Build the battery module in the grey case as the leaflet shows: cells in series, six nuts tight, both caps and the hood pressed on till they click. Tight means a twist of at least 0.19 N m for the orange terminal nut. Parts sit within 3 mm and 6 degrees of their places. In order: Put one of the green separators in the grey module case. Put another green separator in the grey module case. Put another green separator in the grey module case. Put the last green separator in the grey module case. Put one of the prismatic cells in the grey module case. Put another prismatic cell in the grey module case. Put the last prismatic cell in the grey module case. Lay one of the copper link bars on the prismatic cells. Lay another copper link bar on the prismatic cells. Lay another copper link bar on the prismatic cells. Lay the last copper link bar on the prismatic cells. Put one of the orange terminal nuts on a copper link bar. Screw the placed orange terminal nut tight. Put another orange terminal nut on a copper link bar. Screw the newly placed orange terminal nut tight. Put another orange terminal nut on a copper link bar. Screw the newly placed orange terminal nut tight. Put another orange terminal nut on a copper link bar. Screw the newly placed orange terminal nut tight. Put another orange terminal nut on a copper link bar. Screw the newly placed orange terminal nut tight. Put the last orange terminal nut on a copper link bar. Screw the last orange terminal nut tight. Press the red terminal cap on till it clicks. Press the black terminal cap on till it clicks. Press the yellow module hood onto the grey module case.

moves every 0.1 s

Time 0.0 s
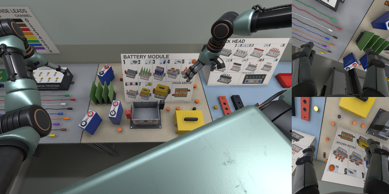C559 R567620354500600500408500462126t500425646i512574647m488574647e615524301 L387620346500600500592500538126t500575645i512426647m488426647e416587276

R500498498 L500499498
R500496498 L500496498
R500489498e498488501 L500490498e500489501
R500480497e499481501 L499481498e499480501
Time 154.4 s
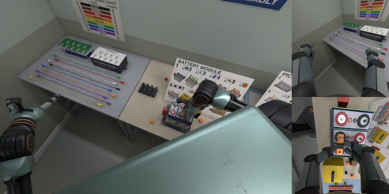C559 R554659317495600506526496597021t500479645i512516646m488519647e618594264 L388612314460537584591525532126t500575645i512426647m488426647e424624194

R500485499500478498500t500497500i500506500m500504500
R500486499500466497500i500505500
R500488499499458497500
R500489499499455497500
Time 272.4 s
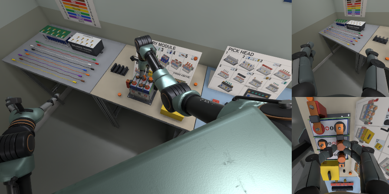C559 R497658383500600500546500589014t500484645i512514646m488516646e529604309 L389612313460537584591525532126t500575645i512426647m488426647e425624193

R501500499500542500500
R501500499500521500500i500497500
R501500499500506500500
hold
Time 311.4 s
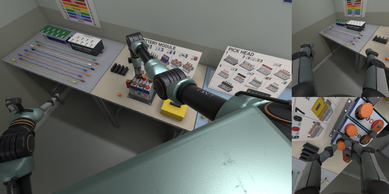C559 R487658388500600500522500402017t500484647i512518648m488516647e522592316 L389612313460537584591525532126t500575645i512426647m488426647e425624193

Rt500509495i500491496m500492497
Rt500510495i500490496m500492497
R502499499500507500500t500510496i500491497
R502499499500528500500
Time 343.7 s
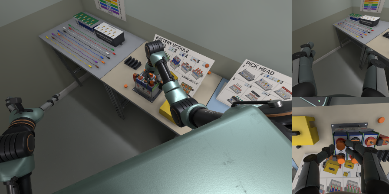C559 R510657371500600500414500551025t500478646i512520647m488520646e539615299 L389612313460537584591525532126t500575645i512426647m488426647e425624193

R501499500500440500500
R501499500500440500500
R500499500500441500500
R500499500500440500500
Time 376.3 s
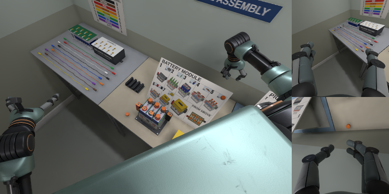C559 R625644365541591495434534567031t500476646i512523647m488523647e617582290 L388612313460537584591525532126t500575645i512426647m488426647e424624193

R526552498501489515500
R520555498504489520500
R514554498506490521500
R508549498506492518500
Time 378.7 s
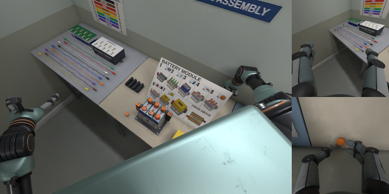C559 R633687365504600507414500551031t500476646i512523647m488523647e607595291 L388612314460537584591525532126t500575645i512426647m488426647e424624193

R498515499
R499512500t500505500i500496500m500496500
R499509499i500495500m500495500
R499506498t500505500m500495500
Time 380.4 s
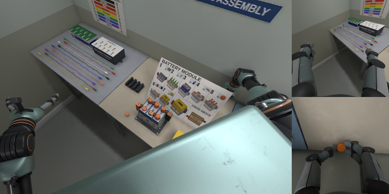C559 R633690365504600508413500550015t500484645i512515646m488517647e604597293 L388612313460537584591525532126t500575645i512426647m488426647e424624193

R499460498500497499500
R496449498498495493500t500509497i500494498
R492443498495493487500t500510496i500493498m500491497
R487439499492493482500t500511496m500490497
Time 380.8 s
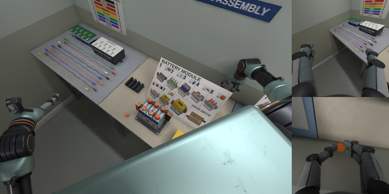C559 R632671365514599505411510544015t500484645i512515646m488517647e616586287 L388612314460537584591525532126t500575645i512426647m488426647e424624194

R482440500491493479500
R476441501491492480500
R472445500492491485500
R466447499494489491500
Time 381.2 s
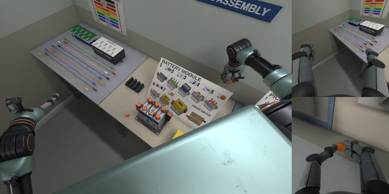C559 R623647365539592497413538530015t500484645i512515646m488517647e617582290 L388612314460537584591525532126t500575645i512426647m488426647e424624193

R461451499495488496500
R455456498496487501500
R449462498498486506500
R446469499500485510500
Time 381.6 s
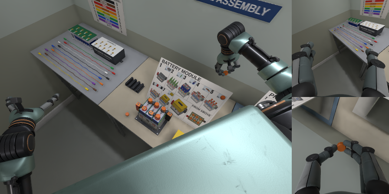C559 R605629365540592500409539511015t500484645i512515646m488517647e616581293 L388612313460537584591525532126t500575645i512426647m488426647e424624193

R444474499502484512500
R442478498503483514500
R442481498505483515500
R442483498506482516500
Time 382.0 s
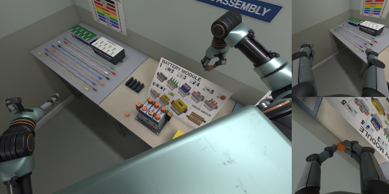C559 R581619365521597512403522490015t500484645i512515646m488517647e614582296 L388612313460537584591525532126t500575645i512426647m488426647e424624193

R444486498507483515500
R441488498508482514500
R440490499509482511500
R441493499510484506500
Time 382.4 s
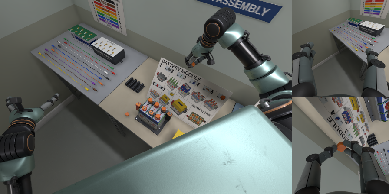C559 R556615366498597525406507466015t500484645i512515646m488517647e607590298 L388612314460537584591525532126t500575645i512426647m488426647e424624194

R443498499511486501500
R446505498511486499500
R449513497510487498500
R455522497506488498500
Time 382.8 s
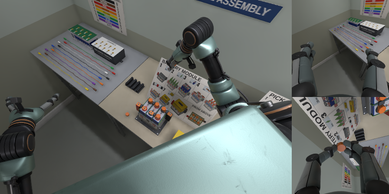C559 R534617366491592538415513449015t500484645i512515646m488517647e578613296 L388612313460537584591525532126t500575645i512426647m488426647e425624193

R466531498500490497500
R479533499496492496500
R490529500495495497500
R497519500497498498500
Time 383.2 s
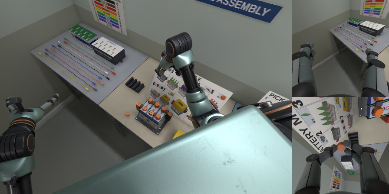C559 R523629366491594534422514439015t500484645i512515646m488517647e560621290 L389612313460537584591525532126t500575645i512426647m488426647e425624194

R501508499499499499500
R501502498
hold
hold
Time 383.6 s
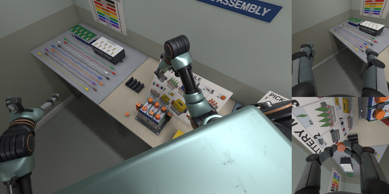C559 R523632366491594533423515438015t500484645i512515646m488517647e559622289 L388612313460537584591525532126t500575645i512426647m488426647e425624193

hold
hold
R502499500
hold
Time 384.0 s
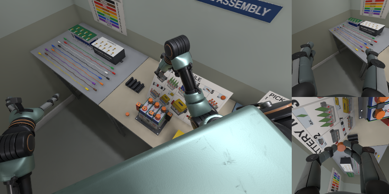C559 R523632366491594533423514438015t500484645i512515646m488517647e559622289 L388612313460537584591525532126t500575645i512426647m488426647e425624193

hold
hold
B500502499
B499509495
B497521489
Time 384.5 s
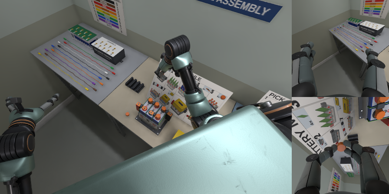C559 R523632366491594533423514438015t500484645i512515646m488517647e558621288 L388612313460537584591525532126t500575645i512426647m488426647e424624193

R498499498 B494534483
B493544478
B492552474
B491559471
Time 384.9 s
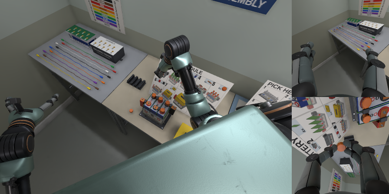C559 R523632366491594533423514438015t500484645i512515646m488517647e558622288 L388612313460537584591525532126t500575645i512426647m488426647e423624193

B490564468
B490568466
R501499500 B490568465
B491566466
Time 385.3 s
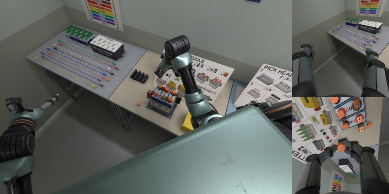C559 R523632366491594533423514438015t500484645i512515646m488517647e559621289 L388612313460537584591525532126t500575645i512426647m488426647e424624193

B491562469
B492557472
B493546476
B494538480
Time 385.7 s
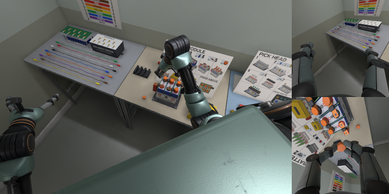C559 R524632367492594533423515438015t500484645i512515646m488517647e561622290 L389612314461537584591525532126t500575645i512426647m488426647e426624195

B495526486
B497514493
hold
hold
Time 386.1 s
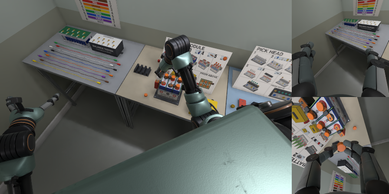C559 R524632367492594533423515438015t500484645i512515646m488517647e561621290 L389612314461537584591525532126t500575645i512426647m488426647e426625195

hold
hold
hold
hold
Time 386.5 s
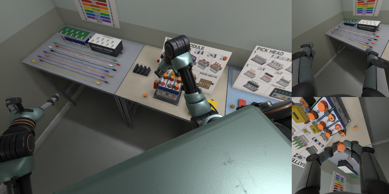C559 R523632366491594533423514438015t500484645i512515646m488517647e559621288 L388612313460537584591525532126t500575645i512426647m488426647e424624193

hold
hold
hold
hold
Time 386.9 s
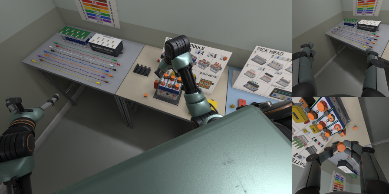C559 R523632366491594533423515438015t500484645i512515646m488517647e559622289 L388612313460537584591525532126t500575645i512426647m488426647e425624193

R505504500498493497500
R509509501496485494500
R514515503494476491500t500509497i500492497m500489496
R518520504492469489500
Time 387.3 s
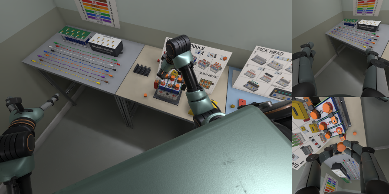C559 R527636367493596526437516424015t500484645i512515646m488517647e563620291 L388612313460537584591525532126t500575645i512426647m488426647e425624194

R521525505490463489500
R521527505489460490500
R519528504489462492500
R515525503491468495500
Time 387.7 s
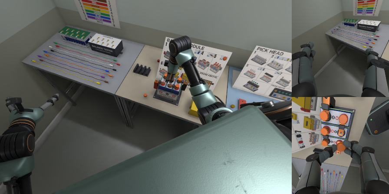C559 R535648369498600508488508401015t500484646i512514646m488516647e566617295 L388612313460537584591525532126t500575645i512426647m488426647e424624193

R511522501493476497500
R507517500495483498500
R503509499498491499500
hold
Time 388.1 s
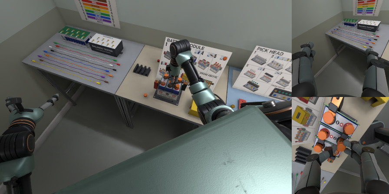C559 R538655369500600500515500401015t500484646i512514646m488516647e566616297 L388612313460537584591525532126t500575645i512426647m488426647e425624193

R500499499
hold
R500499499500500500500
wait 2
R500500499
R500501499500499500500
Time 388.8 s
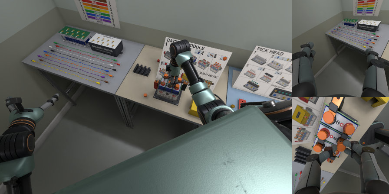C559 R538655369500600500515500401015t500484646i512514646m488516647e565616297 L388612313460537584591525532126t500575645i512426647m488426647e425624193

R500502499
R500503499
R501504499
R501504499
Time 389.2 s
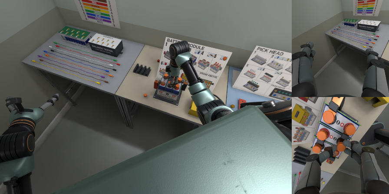C559 R538657369500600500516500401015t500484646i512514646m488516647e565617297 L388612313460537584591525532126t500575645i512426647m488426647e425624193

R500503499
R500503499t500511496i500494498m500490497
R500502499
hold
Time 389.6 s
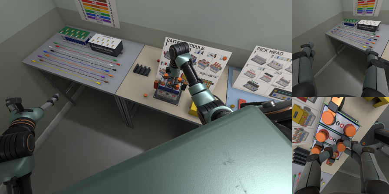C559 R538658370500600500516500401015t500484646i512515646m488516647e565617297 L388612313460537584591525532126t500575645i512426647m488426647e424624193

hold
hold
R499500499500524500500
R500500499500548500500
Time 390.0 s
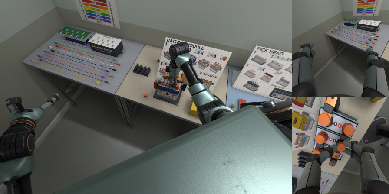C559 R538658370500600500494500400015t500484646i512515646m488516647e565617297 L388612314460537584591525532126t500575645i512426647m488426647e424624194

R500500499500559500500
R500500499500560500500
R500500499500560500500
R500500499500561500500t500509496m500491497
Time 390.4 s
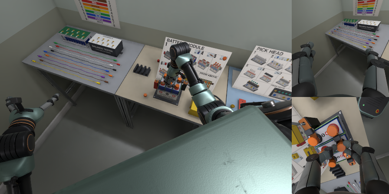C559 R539658369500600500421500438015t500484646i512515646m488516647e566617297 L388612314460537584591525532126t500575645i512426647m488426647e424624194

R499500499500559500500
R500500500500560500500
R500500500500560500500
R500500500500561499500
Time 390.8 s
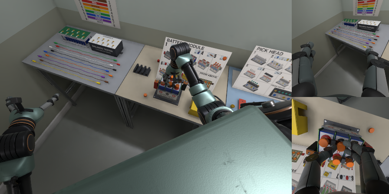C559 R539658369500600500402500519015t500484645i512514646m488516646e566617297 L388612314460537584591525532126t500575645i512426647m488426647e425624194

R500499500500560499500
R500499500501559500500
R500499500501560500500
R500499500500560500500
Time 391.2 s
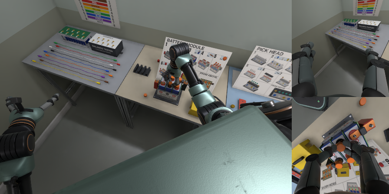C559 R538658369500600500450500587015t500483646i512514646m488516646e566617296 L388612314460537584591525532126t500575645i512426647m488426647e425624194

R501499500500560500500
R501499500500559500500
R501499500500561500500
R501499500500560500500
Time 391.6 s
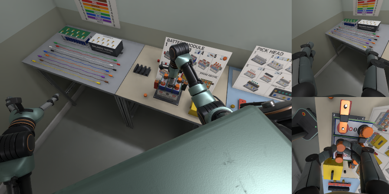C559 R538658369500600500533500594015t500483646i512514646m488516646e566617296 L388612313460537584591525532126t500575645i512426647m488426647e425624193

R501499500500560500500
R501499499500558500500
R500499499500559499500
R501499499500559499500
